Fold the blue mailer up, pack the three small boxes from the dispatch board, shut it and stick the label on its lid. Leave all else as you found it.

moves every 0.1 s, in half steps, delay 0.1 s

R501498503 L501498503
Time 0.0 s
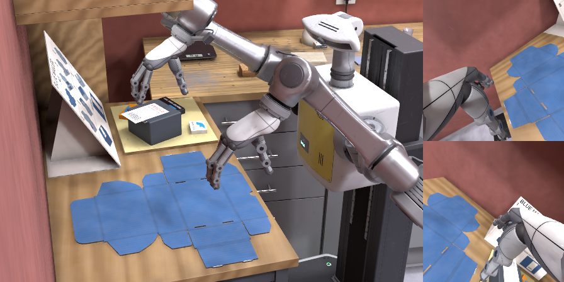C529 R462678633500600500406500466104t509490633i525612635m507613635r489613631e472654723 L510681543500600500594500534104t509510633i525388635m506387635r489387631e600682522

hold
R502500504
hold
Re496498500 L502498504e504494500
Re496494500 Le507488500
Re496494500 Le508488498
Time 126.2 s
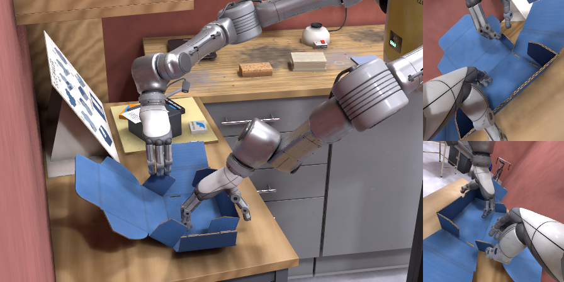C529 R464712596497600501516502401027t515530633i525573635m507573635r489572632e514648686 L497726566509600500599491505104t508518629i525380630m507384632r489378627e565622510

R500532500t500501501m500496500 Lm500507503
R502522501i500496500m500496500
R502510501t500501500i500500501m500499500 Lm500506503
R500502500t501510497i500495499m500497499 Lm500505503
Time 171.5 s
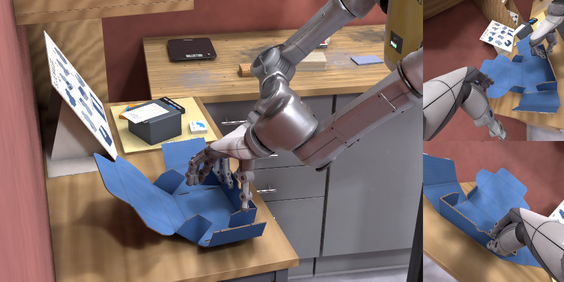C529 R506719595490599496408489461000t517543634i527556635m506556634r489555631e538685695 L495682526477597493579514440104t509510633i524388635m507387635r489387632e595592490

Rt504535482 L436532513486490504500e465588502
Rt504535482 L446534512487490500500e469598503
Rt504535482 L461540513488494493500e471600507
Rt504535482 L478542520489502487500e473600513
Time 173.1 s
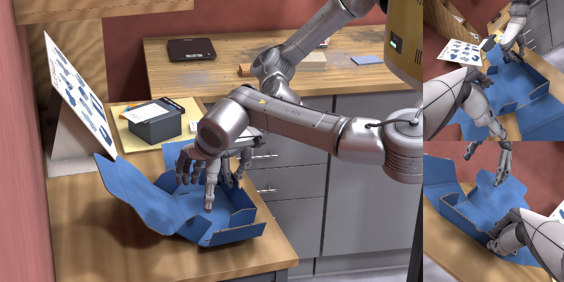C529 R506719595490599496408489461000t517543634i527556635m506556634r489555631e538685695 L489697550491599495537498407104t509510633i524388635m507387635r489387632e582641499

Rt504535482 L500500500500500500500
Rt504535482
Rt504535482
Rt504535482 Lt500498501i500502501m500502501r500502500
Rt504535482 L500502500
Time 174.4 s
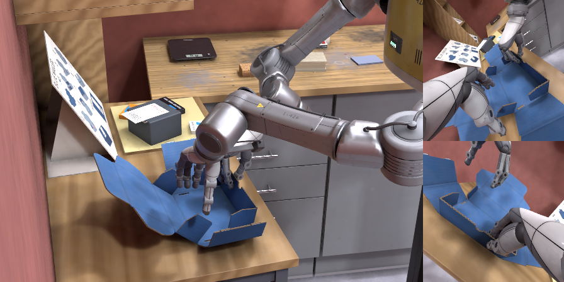C529 R506719595490599496408489461000t517543634i527556635m506556634r489555631e538685695 L488699550491599495537499407092t510503634i524396636m506394636r489395632e582643500

Rt504535482 L500506500t501497500i500504500m500505500r500504500
Rt504535482 L500506500t501497500i500504500m500505500r500504500
Rt504535482 L499504502t501495500i500503500m500505500r500505500
Rt504535482 L499504502t501497500i500504500m500505500r500505500
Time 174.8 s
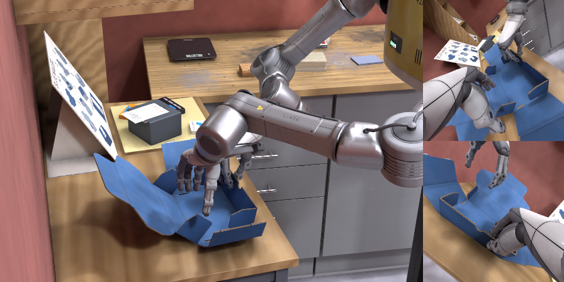C529 R506719595490599496408489461000t517543634i527556635m506556634r489555631e538685695 L488701550491599495537499407081t511498634i525401636m506401635r489401631e582643500

Rt504535482 L499506502t501495500i500504500m500505500r500505500
Rt504535482 L500506500i500504500m500505500r500505500
Rt504535482 L500506500t501495500i500504500m500505500r500505500
Rt504535482 L500504500i500504500m500505500r500504500
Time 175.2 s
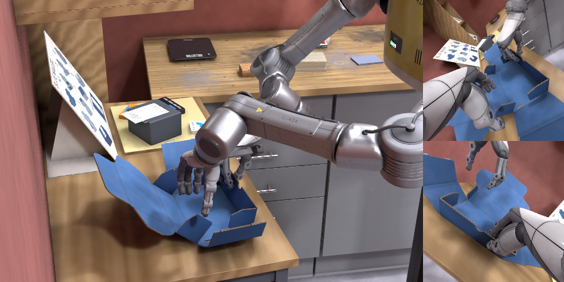C529 R506719595490599496408489461000t517543634i527556635m506556634r489555631e538685695 L488702550491599495537499407070t511493634i525406636m506407635r489408631e582644500

Rt504535482 L499504502t501496500i500504500m500505500r500505500
Rt504535482 L499506502t501496500i500504500m500504500
Rt504535482 L500506500t501496500i500504500m500505500r500505500
Rt504535482 L500504500t501496500i500505500m500504500
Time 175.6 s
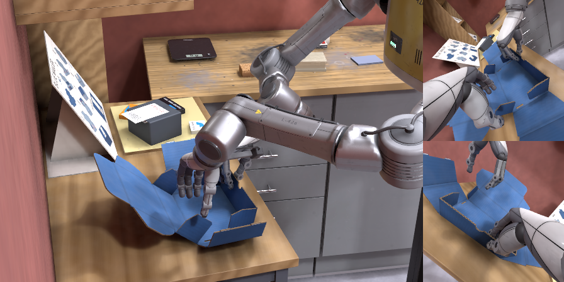C529 R506719595490599496408489461000t517543634i527556635m506556634r489555631e538685695 L488703550491599495537499407061t512489634i525411636m506412635r489412631e581645501

Rt504535482 L500504500t501496500i500505500m500505500r500505500
Rt504535482 L499506502498498499500t501496500i500505500m500504500
Rt504535482 L499508502t501496500i500505500m500505500r500505500
Rt504535482 L500512500t501496500i500505500
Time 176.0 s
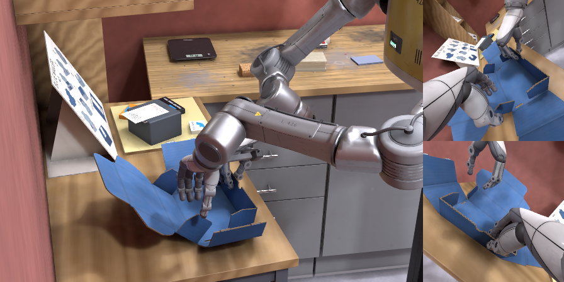C529 R506719595490599496408489461000t517543634i527556635m506556634r489555631e538685695 L488704550491599494537498407050t513484634i525417636m506418635r489418632e581645501

Rt504535482 L500516500t501496500i500506500m500505500r500505500
Rt504535482 L499520502t501496500
Rt504535482 L499520502t501496500i500505500m500505500r500505500
Rt504535482 L499520502t501496500
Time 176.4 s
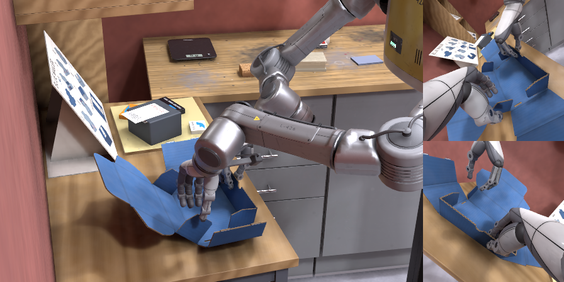C529 R506719595490599496408489461000t517543634i527556635m506556634r489555631e538685695 L488708550491599494537498407039t514479634i525423636m506424635r489423632e581647502

Rt504535482 L498520499t501496500i500505500m500505500r500505500
Rt504535482 L498522499t501496500m500503500r500503500
Rt504535482 L500520500t501496500i500505500m500504500r500504500
Rt504535482 L499520502t501496500m500503500
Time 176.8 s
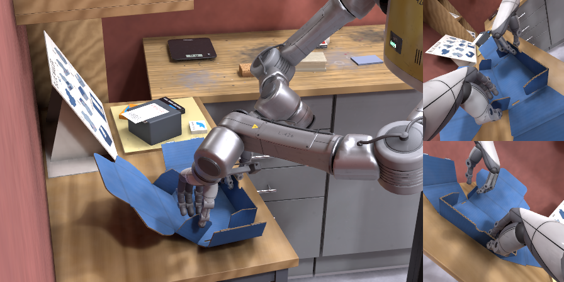C529 R506719595490599496408489461000t517543634i527556635m506556634r489555631e538685695 L487713549491599494537498407029t514474634i525429636m506429635r489428631e581650503

Rt504535482 L499518502t501496500
Rt504535482 L500510500t501496500
Rt504535482 Lt500499500i500501500
Rt504535482 Lt500493498i500504498m500502499
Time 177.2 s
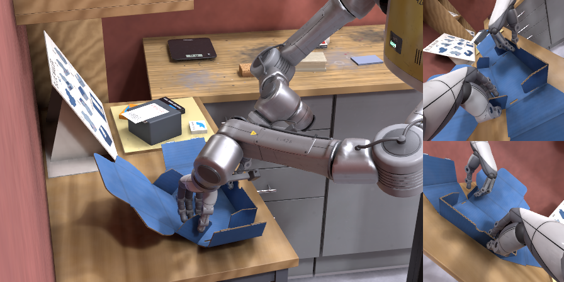C529 R506719595490599496408489461000t517543634i527556635m506556634r489555631e538685695 L487716549491599494537498407022t515469634i525432636m506431635r489430631e581651504

Rt504535482 Lt500499500i500503500m500502500r500503500
Rt504535482 Lt500497500i500504500m500504500r500505500
Rt504535482 Lt500499501m500504500r500506500
Rt504535482 Lt500497501i500505500m500505500r500506500
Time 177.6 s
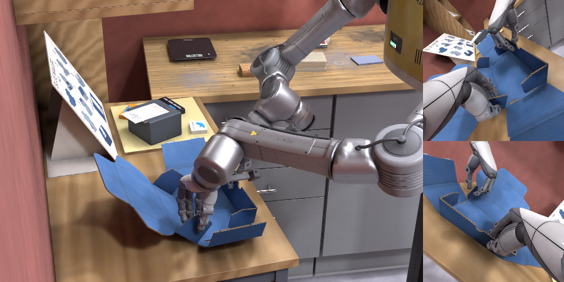C529 R506719595490599496408489461000t517543634i527556635m506556634r489555631e538685695 L487716549491599494537498407014t516466634i525437635m506435635r489435632e581651504

Rt504535482 Lt500497500i500505500m500504500r500506500
Rt504535482 Lt501496500i500505500m500504500r500506500
Rt504535482 Lt501495500i500505500m500505500r500506500
Rt504535482 Li500504500m500505500
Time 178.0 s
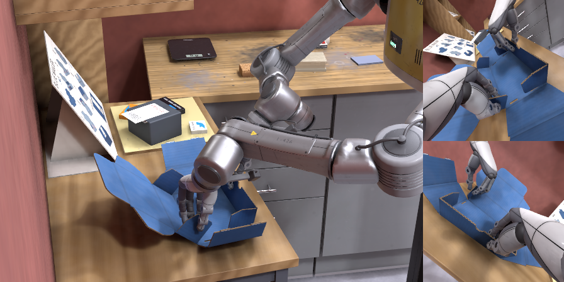C529 R506719595490599496408489461000t517543634i527556635m506556634r489555631e538685695 L487716549491599494537498407005t516462634i525442636m506440635r489442632e581651504

Rt504535482 Lt501496500m500504500
Rt504535482 Lt501492497i499505498m500501499r500503499
Rt504535482 Lt502480492i498510495m500503497r500504498
Rt504535482 Lt503471486i496516492m500507495r500506497
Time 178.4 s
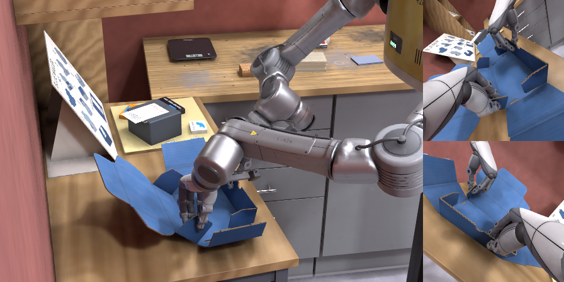C529 R506719595490599496408489461000t517543634i527556635m506556634r489555631e538685695 L487716549491599494537498407000t517460634i525445635m506443635r489444632e581651504

Rt504535482 L504502502499500502500t503471487
Rt504535482 L513504505497500510500t503472488
Rt504535482 L521506507495500513500t502473488i501517492m499507497
Rt504535482i494482491 L526510507494500515500t502473488i501518492
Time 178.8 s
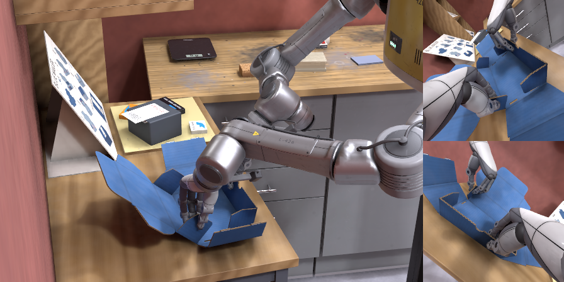C529 R506719595490599496408489461000t517543634i527556635m506556634r489555631e538685695 L488716550486599493537498407000t517458634i519445635m507444634r489444631e584652502

Rt504535482 L524514506494500515500t502473487r500504498e532510483
Rt504535482 L524518506496500516500t502473487
Rt505535482 L523520508496498516500t502473487i496516492
Rt505536482 L525522509494498515500t502472487i495515493m500505498r500503499
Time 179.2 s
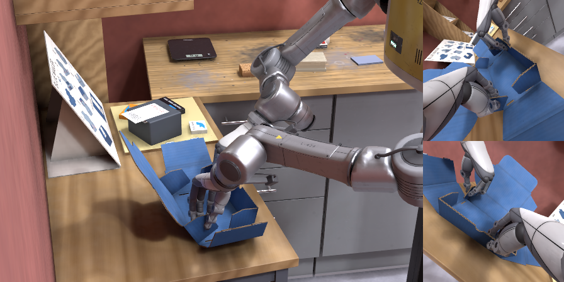C529 R506719595490599496408489461000t517543634i529556635m506556634r489554631e538685695 L493718551473595488537499407000t517458633i526445635m506445634r489445631e592655498

Rt505536482 L523522508495500513500t502472487
Rt505536482 L521522507496500512500t502472488
Rt505536482 L518520505497500510500t501473488i497518492
Rt505536482i492482491 L512514504499500506500t501474488i498518491
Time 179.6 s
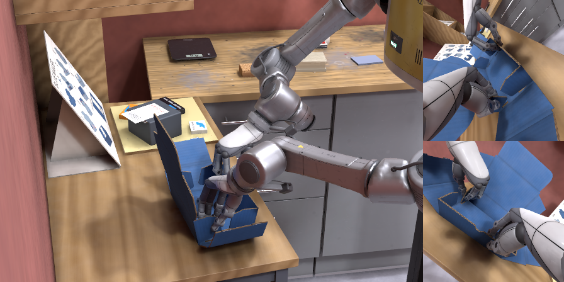C529 R506719595490599496408489461000t517543634i529556635m506555634r489554631e538685695 L496721553463592484537499407000t517458633i525444636m506444634r489445631e599660497

Rt505536482 Lt501474488
Rt505536482 Lt501473488i495516492
Rt505536482 Lt501473488i497517492
Rt504528488i497486493m500494497r500497499 Lt501473488
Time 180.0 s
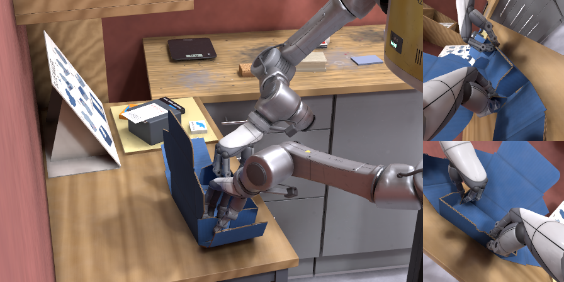C529 R506719595490599496409489461000t517543634i525556635m506556634r489555631e538685695 L497721553462591484537500407000t517458633i524444635m506444634r489445631e600661497

R501512503t501510497i499495498m500498499r500499500 Lt501473488
R501510503t500499500i501500500m500501500r500501500 Lt501474488i502520491
R501506503i501501500 Lt500474488
R501502503 Lt500474488i501519491
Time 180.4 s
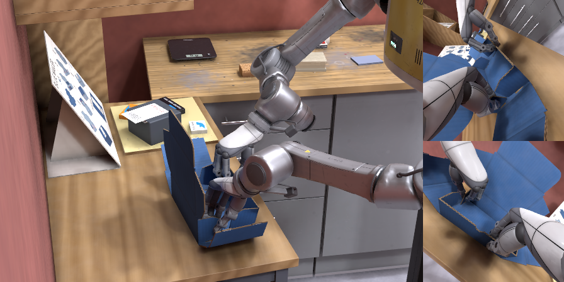C529 R506720595491599496409490461001t517540635i525557635m506557634r488555631e538685695 L497721553462591485537500407000t517458633i523445635m506444634r489445631e600661497

R503496504 Lt500473488i498517492
R503492504t500500499i499502500m500502500r500502500 Lt500473488
R501486503t499496499i500506500m500506500r500506500 Lt500473488i497516492
R502480501t500499499i500503500m500503500r500504500 Lt500473488i496515493
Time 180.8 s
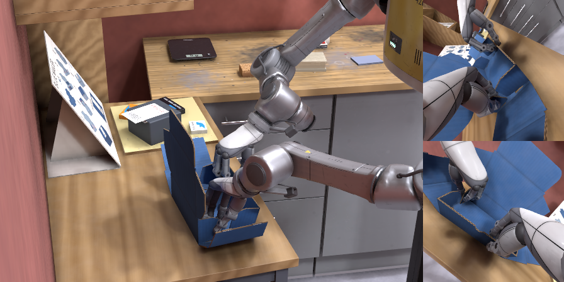C529 R506719595491599496408490461003t517540634i525559635m506558634r488557631e538685695 L497721553462591485537500407000t517458634i526445635m507445634r489445631e600661497

R502478501t499497500i500504500m500504501r500507500e488488498 Lt500473487
R502478501t500498500m500504501r500505500 Lt500473487i495514493
R501478503t499494500i500506500m500507501r500508500 Lt500472487
R502478501t500497499i500502500m500503500r500503500 Lt500473487
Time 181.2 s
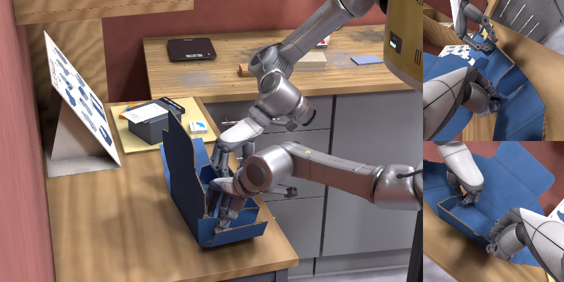C529 R506714595490599496408490461013t516535634i525564635m506564635r488565631e536683695 L497721553462591485537500407000t517458633i526445635m507445634r489445631e600661497

R499478502t499496500i500504500m500504500r500504500 Lt500473488i495516493
R499480502t500499500 Lt500473488
R496482503t499496500i500506500m500506500r500505500 L502504501t499474488i498518491
R496484503t500499500i500503500m500503500r500503500 Lt499474488i502522489
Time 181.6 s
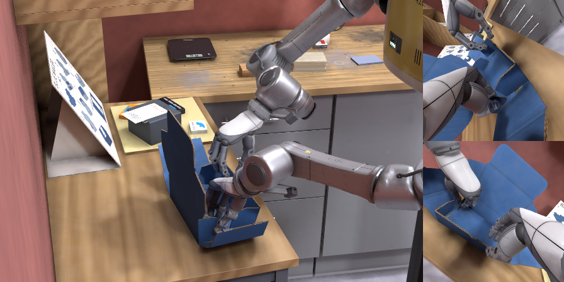C529 R506710595491599496408490461022t515531634i525569635m506569635r488570631e535682694 L497722553462591485537500407000t517457633i518444635m506445634r489446631e600661497

R496488503500504500500t499496500i500505500m500505500r500505500 Lt499474488i501521489
R496492503500508500500t500498500i500502500m500502500r500502500 Lt499474488i498518491
R496494503500510500500t499495500i500505500m500505500r500505500 Lt499474488
R496494503500512500500t500498500i500502500m500502500r500502500 Lt498474488i497517492
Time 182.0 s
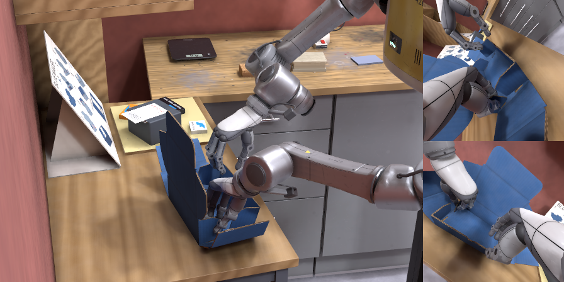C529 R505708595491599496407490466031t515527634i525574635m506575635r488575631e534682692 L497722552462591484537500407000t517458633i525444635m506445634r489446631e600661497

R495496504500512500500t499495500i500505500m500505500r500505500 Lt498474488
R495496504502512501500t500498500i500502500m500502500r500502500 Lt498473488i495515494
R494496503502512501500t499495500i500505500m500505500r500505500 Lt499472488i493511495
R494498503500512500500t500498500i500502500m500502500r500502500 Lt499472488
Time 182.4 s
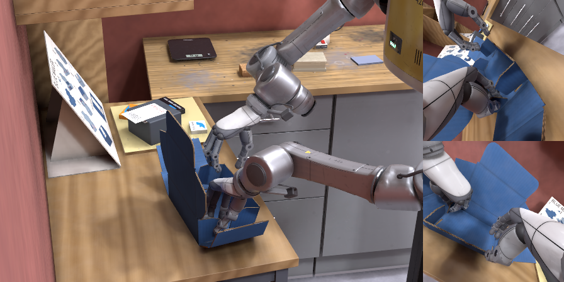C529 R503707596490599498404490475040t514523634i525579635m507580635r488580631e535683689 L497722553462591485538500407000t517458633i526445635m506445634r489446631e600661497

R494498503500512500500t499495500i500504500m500504500r500504500e497498489 Lt499473488i495515493
R494498503500512500500t500498500i500501500m500501500r500501500 Lt498474488i496518491
R495498502499512502500t499495500i500504500m500504500r500504500 Lt498474488
R495498502499512502500t500498500i500502500m500502500r500502500 Lt498474489i497519491
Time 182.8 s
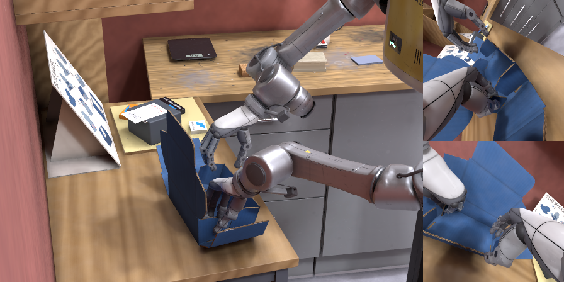C529 R502707596490599498402490484048t513519634i525582635m507583635r488583631e535683687 L497722553462591485537500407000t517457633i522444635m506445634r489446631e600661497

R494496503500512500500t499496500i500505500m500505500r500505500 Lt498474488
R494498503500512500500t500499500i500502500m500502500r500502500 Lt498474488
R494498503500512500500t499496500i500504500m500504500r500504500 Lt498474488i496516492
R494498503500512500500t500498500i500501500m500501500r500501500 Lt498474488
